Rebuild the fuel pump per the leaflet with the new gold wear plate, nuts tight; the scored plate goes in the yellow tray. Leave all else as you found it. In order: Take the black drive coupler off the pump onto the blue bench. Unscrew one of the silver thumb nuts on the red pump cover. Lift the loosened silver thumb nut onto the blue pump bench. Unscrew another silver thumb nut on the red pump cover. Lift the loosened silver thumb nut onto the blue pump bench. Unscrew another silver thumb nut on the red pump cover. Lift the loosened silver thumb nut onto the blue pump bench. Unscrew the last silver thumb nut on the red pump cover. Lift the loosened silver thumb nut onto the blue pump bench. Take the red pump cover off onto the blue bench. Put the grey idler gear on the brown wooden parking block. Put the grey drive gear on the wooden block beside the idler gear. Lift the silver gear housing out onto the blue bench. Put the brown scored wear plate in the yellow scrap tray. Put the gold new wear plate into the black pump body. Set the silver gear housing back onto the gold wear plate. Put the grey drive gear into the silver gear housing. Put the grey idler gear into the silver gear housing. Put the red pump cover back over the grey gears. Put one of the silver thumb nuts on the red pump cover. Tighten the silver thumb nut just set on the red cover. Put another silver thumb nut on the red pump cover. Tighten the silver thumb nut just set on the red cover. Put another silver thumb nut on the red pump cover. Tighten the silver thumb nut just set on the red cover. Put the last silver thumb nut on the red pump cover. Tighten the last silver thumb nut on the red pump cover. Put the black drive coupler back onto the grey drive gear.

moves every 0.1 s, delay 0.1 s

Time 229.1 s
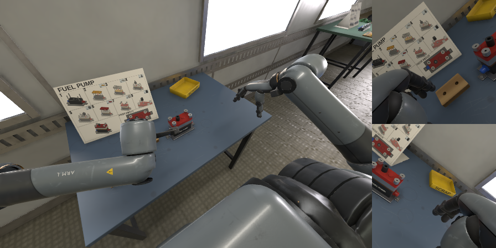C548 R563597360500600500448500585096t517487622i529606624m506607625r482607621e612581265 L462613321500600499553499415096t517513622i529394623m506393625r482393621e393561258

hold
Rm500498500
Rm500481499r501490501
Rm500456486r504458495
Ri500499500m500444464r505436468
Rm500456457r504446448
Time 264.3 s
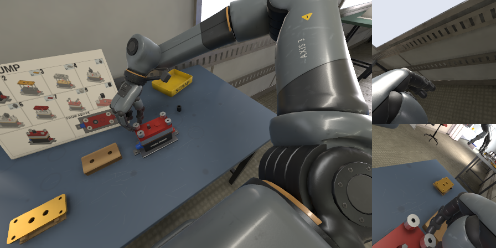C548 R455589328501600500438500422006t516531624i525563624m506544574r487540565e548513330 L343571211500600499598500478096t517513622i529394623m506393625r482393621e410578148

R499500498500453500500t504525491i498477491m500500497r500500497e460507505
R499499498500445500500m500500497r500500497
R500499498500441500500t507523491m500500497
R500499498500441500500i498479491m500500497r500500497e455505493
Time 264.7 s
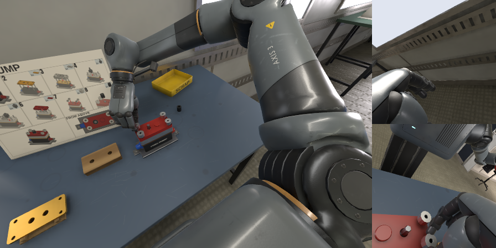C548 R456589328500600500505500400004t514532623i525562624m506544570r487540562e533516332 L343571211500600499598500478096t517513622i529394623m506393625r482393621e410578148

R501499498501441500500t507521493i498481492m500500497
R501499498501441500500t507519494i499482493m500500497r500501497
R502499498501441500500t506518494i498483493m500500497e474491486
R503499499501441500500t506517495i499485494m500500497r500501498
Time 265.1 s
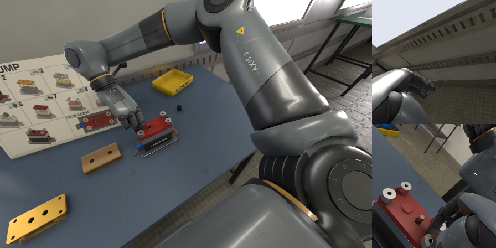C548 R456588327499600499580500440005t515532623i525562624m506544566r487541559e517517329 L343571211500600499598500478096t517513622i529394623m506393625r482393621e410578148

R503500500501440499500t505516495i499486495m500501498r500501499
R503499501501440499500r500501499e499481489
R503499502501441500500t504518494i499485494m500501499r500501499
R503500502500442500500
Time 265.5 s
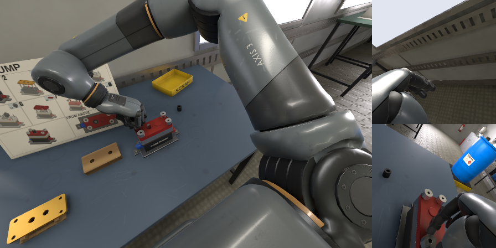C548 R457589327500600500597500525006t516531623i525562624m506545564r487542557e513511324 L343571211500600499598499478096t517513622i529394623m506393625r482393621e410578148

R502500503500442500500t505519494i499484494e525482496
R502499503500442500500t505522493i499482493
R501499503500441500500t505524491i498481492
R501500503500440501500e549495505
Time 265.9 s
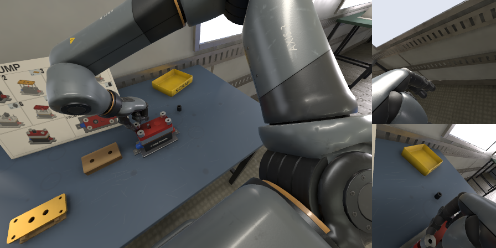C548 R457588328500600499542501591006t516531623i525561624m506545563r486543556e523503322 L343571211500600499598499478096t517513622i529394623m506393625r482393621e410578148

R501500503500441501500t505523492
R500500503500442501500t506523492
R499500502500445500500
R499500502499448500500e550519503
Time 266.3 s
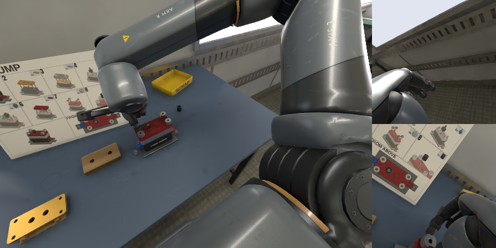C548 R457588328500600500457500590006t516531623i525561624m506545563r486543556e545504325 L343571211500600499598499478096t517513622i529394623m506393625r482393621e410578148

R499500501499452501500
R499500501499457501500t505522493i498482493
R499500501499464501500t504515495i499487495
R499500501498479501500t501504499i499496499
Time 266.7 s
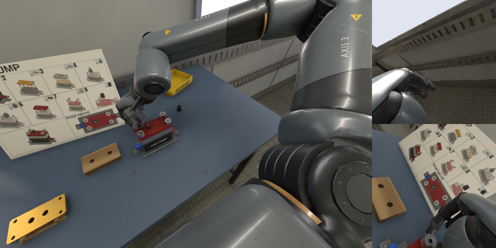C548 R457588329501600501409501542006t516531623i525562624m506545563r486543556e562513326 L343571211500600499598499478096t517513622i529394623m506393625r482393621e410578148

R500500501t500499500i500500499
Rt500498500i500501500
Rt500498500i500501500
Rt500498500i500502500
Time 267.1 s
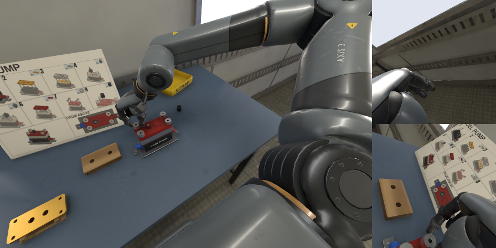C548 R457588329500600500405501530009t516529624i525564624m506545563r486543556e565517327 L343571211500600499598500478096t517513622i529394623m506393625r482393621e410578148

R500500500500500500500t500495500i500504500m500499502r500499502
Ri501505500m500499506r500499505
Rt501497500m500498507r500497506
R500499500500504500500t501499500i500501501m500499507r500498506
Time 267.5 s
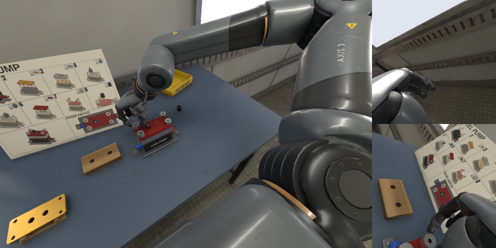C548 R456588329500600500405500530015t516524624i525568624m506544567r487541560e565517327 L343571211500600499598500478096t517513622i529394623m506393625r482393621e410578148

R501495500500518500500m500500506r500499505
R501491499500532500500r500500504e486477492
R501491499500542500500m500501503e476472492
R501494499500548500500e465473494
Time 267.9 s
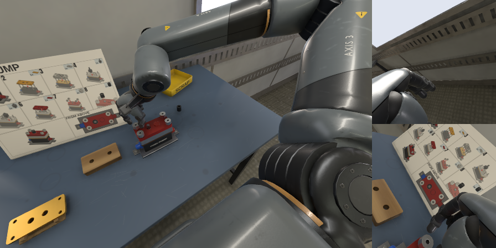C548 R457586328500600499420501559015t517524624i525568625m506544574r487540566e562512326 L343571211500600499598500478096t517513622i529394623m506393625r482393621e409578148

R501497500501552500500m500500501e455475494
R501499500501555499500
R501499499501558499500
R500499498501560499500e440491491
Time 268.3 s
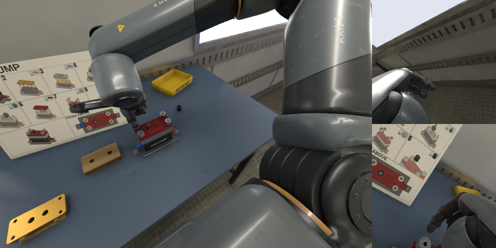C548 R457585328499600498485501599016t517524624i525568625m506544575r487540566e545502323 L343571211500600499598500478096t517513622i529394623m506393625r482393621e409578148

R500500497501560499500
R500500497500560499500
R499500498500559499500e461512498
R499500499500559499500
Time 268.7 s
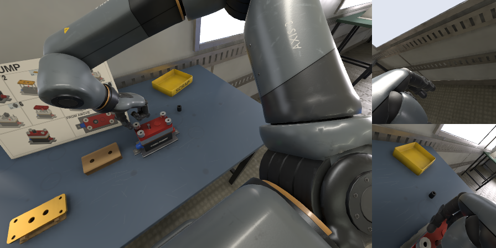C548 R457585327499600500567501574016t517524624i525568625m506544575r487540566e523502321 L343571211500600499598500478096t517513622i529394623m506393625r482393621e410578148

R498501498499560499500
R498501499499559500500e486518507
R498501500500559500500
R499500500500558500500
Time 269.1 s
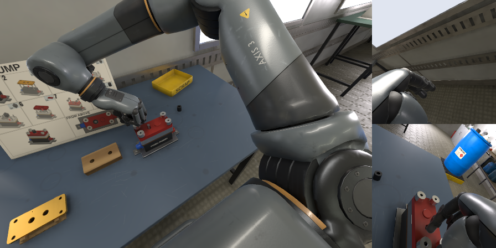C548 R457585327500600500600500493016t517524624i525568625m506544575r487540566e513509322 L343571211500600499598500478096t517513622i529394623m506393625r482393621e410578148

R499500500499559500500
R499500501499559501500e521507512
R499500502500559501500
R499500502500559501500
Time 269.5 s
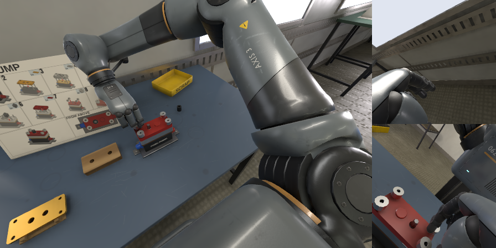C548 R456585327500600501559501419016t517524624i525568625m506544575r487540566e517514327 L343571211500600499598500478096t517513622i529394623m506393625r482393621e410578148

R499501502499560501500
R500502502499560501500e548492503
R501504502499556501500
R500508501500550501500e546498498
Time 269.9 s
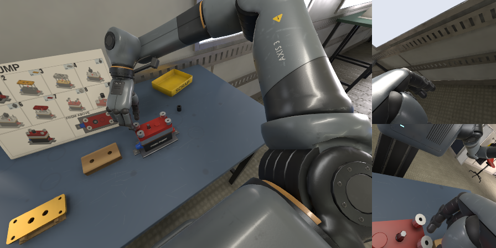C548 R455586328501600500474501403016t517524624i525568625m506544575r487540566e534513330 L343571211500600499598499478096t517513622i529394623m506393625r482393621e409578148

R500509500500537501500t500505500i499494500e535503499
R500505500500519501500
R500501501500505501500t500505500i499494500
R500500500500501501500t500504500
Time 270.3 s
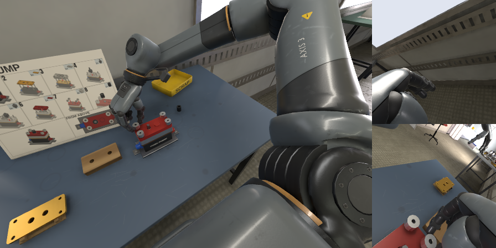C548 R455589328501600500435500424010t517528624i525564625m506544575r487540566e547512330 L343571211500600499598500478096t517513622i529394623m506393625r482393621e409578148

Rt500503499i499494498
Rt501513496i499485494m500500497r500501498
R500500500500491500500t502521492i498478490r500500497
R500500500501474500500t502521493m500500497
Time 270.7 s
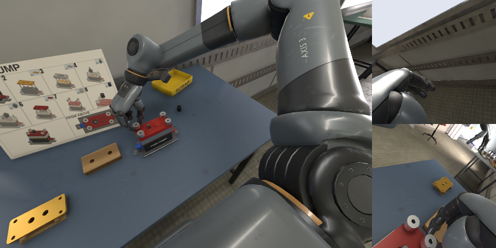C548 R455589328500600499436500423007t516529623i525561625m506544574r487540565e548512330 L343571211500600499598500478096t517513622i529394623m506393625r482393621e409578148

R499499499501458500500t504523492i498477490m500500497r500500497
R499499499500447500500i498476489m500500497r500500497
R499499499500442500500t506523492m500500497e451508500
R500499499500441500500t506522492i498477490m500500497r500500497
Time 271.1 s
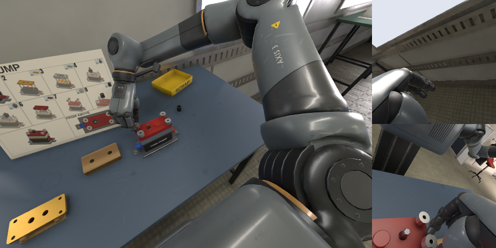C548 R456589327500600500496500400005t514531623i525560624m506544570r487540562e536516332 L343571211500600499598500478096t517513622i529394623m506393625r482393621e409578148

R500499498500441500500t506521493i498478491m500500497
R501499499500441499500t506520493i498479491m500500497r500501497e462497488
R501499499501440499500t506518494i499480492m500500497
R501499499501441500500t506517495i499482493m500500497r500501498
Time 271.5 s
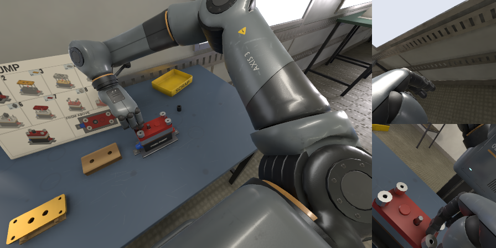C548 R456589327500600499574500433005t515530623i525561625m506544566r487541559e518518329 L343571211500600499598500478096t517513622i529394623m506393625r482393621e410578148

R502499499501440500500t505515496i498483494m500501498r500501499
R502499500501440500500t504514496i498484494r500501499e496481487
R502499501501440500500t504514496i499485494m500501499r500501499
R502499501500440500500t504513497i499487495r500501499
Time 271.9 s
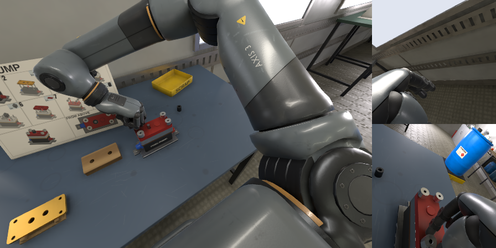C548 R457589327499600500599501516007t516530623i525561625m506545564r487542557e513512324 L343571211500600499598500478096t517513622i529394623m506393625r482393621e410578148

R502499501500440500500t503512497e522481495
R502500502501441500500t503514496i499485495
R501500502501441500500t503516495i499485494
R501500502500440500500i499485494e545492504
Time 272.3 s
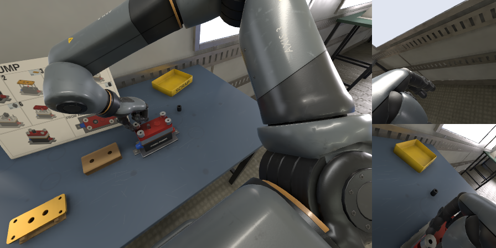C548 R457588328500600499550501587007t517529623i525561625m506545563r486543556e522504323 L343571211500600499598499478096t517513622i529394623m506393625r482393621e410578148

R501500502500441500500
R500500502500441500500t503517494i498483493
R500500501500442501500t503519494i498482493
R500500501500446501500t504520493i499480492e554518503
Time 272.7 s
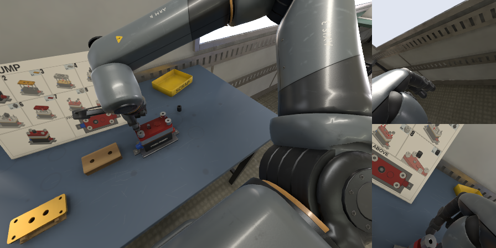C548 R457588328501600499465501594007t516530623i525561625m506545563r486543556e543504325 L343571211500600499598499478096t517513622i529394623m506393625r482393621e410578148

R500500500499450501500t504522493i498479491
R500500500499454500500t504521493
R500500500499459501500t504518494i498480492
R500499501500472501500t502508498i499491497
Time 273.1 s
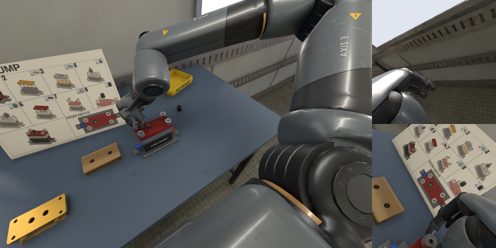C548 R457588328501600500412501547006t516531623i525561625m506545563r486543556e561513326 L343571211500600499598499478096t517513622i529394623m506393625r482393621e410578148

R501499501500488501500t501500500i500501500
R501500500499497501500t500499500i500501500
R500500500t500498500i500501500
Rt500498500i500501500
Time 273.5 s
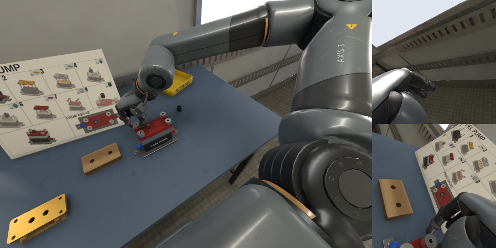C548 R457588329500600500405500530009t516529623i525564625m506545563r486543556e565517328 L343571211500600499598500478096t517513622i529394623m506393625r482393621e410578148

Rt500496500i500503500
Rt500495500i500506499m500499505r500498504
Rt500497500i500505499m500498507r500499505
Ri500503500m500499508r500499505
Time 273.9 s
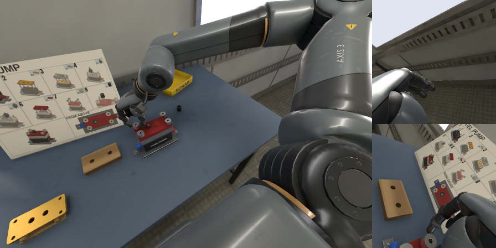C548 R456588329500600499405500530015t516525623i525567625m506544565r487542558e565517328 L343571211500600499598500478096t517513622i529394623m506393625r482393621e410578148

R501499500500505500500t501500500m500500506r500499506
R501495500500519499500m500500505r500499505e492484494
R501491499500533499500m500500503r500499504
R501491498501543500500m500500502r500500502
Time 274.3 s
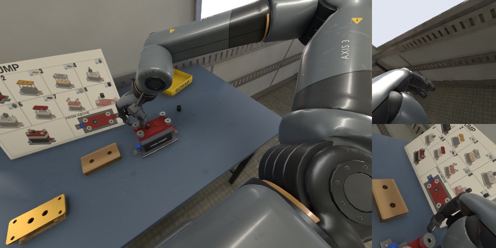C548 R457587329500600499412501548016t517524623i526569625m506543574r487540565e564514326 L343571211500600499598500478096t517513622i529394623m506393625r482393621e409577148

R501494499501548500500
R501497500501552500500r500500501e453475495
R501499500501557499500
R500499498501559499500e439484492
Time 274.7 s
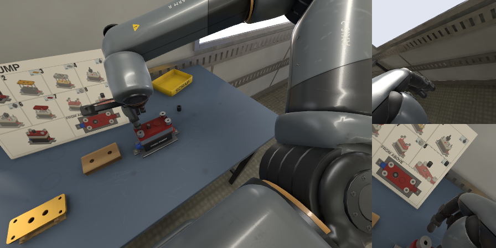C548 R457585328499600499467501594016t517524623i526569625m506544575r487540566e550504324 L343571211500600499598500478096t517513622i529394623m506393625r482393621e409578148

R499499497501559499500
R500499498500560499500
R500501498500560499500e454507495
R500501498500559499500
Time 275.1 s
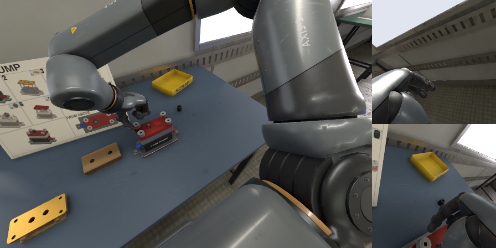C548 R457585328499600499552501585016t517524623i526569625m506544575r487540567e527501322 L343571211500600499598500478096t517513622i529394623m506393625r482393621e410578148

R499500498500559499500
R498500498500559499500e478517504
R498500499500559500500
R498500500500559500500
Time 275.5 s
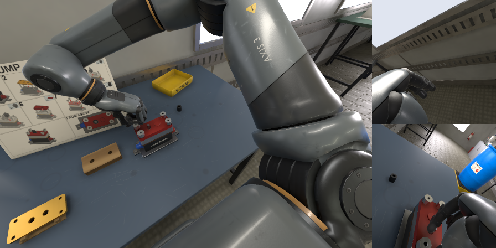C548 R457585327500600501599500514016t517524623i526569625m506544575r487540567e514507322 L343571211500600499598500478096t517513622i529394623m506393625r482393621e410578148

R499501501499559500500e505516512
R499501501499559501500
R499500501500560501500
R499500501499559500500e530503511
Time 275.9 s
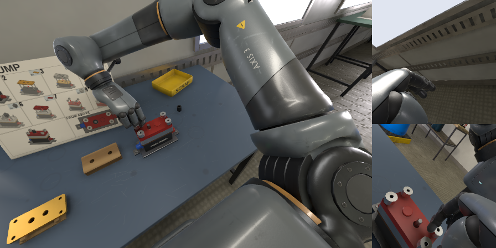C548 R456585327500600501573501432016t517524623i526569625m506544575r487540567e515514326 L343571211500600499598499478096t517513622i529394623m506393625r482393621e410578148

R499500502499559501500
R499500502500559501500
R500501502500559501500
R500505502499556501500e548491498
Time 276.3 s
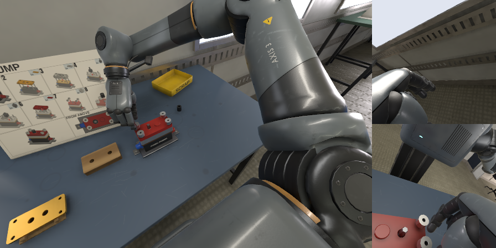C548 R455585328501600501494501400016t517524623i526569625m506544575r487540567e530514330 L343571211500600499598499478096t517513622i529394623m506393625r482393621e410578148

R501509501499550502500e544495497
R501509500500536501500t500503501i500495500e535503499
R500504500500517501500
Rt500504500i500494500
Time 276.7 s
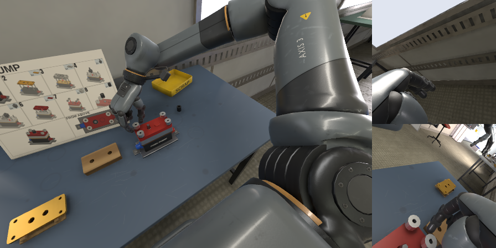C548 R455588328501600500436500423014t517525624i525567625m506544575r487540567e547512330 L343571211500600499598500478096t517513622i529394623m506393625r482393621e409578148

R499500500500501501500t500505500i500495500
Rt500503499i500497499
R501500500t501511497i499490496m500500498r500500498
R501500500500489500500t502520494i499482493m500500497r500500497
